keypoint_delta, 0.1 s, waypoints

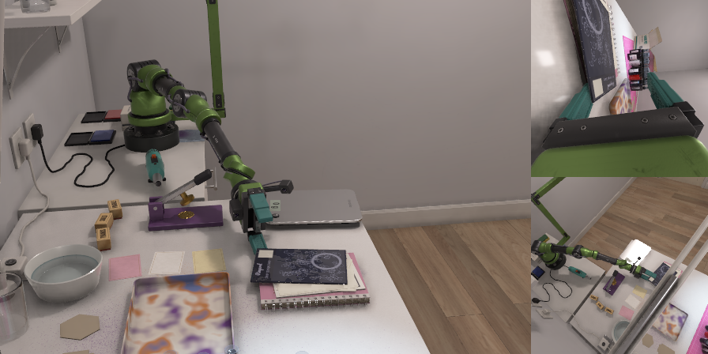R -22 589 1065, 25 22 -94, 6 -98 -21, 94. Camera 1399, -1 40 92, 100 3 0

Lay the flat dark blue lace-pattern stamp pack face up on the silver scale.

R501501503500500500500500501
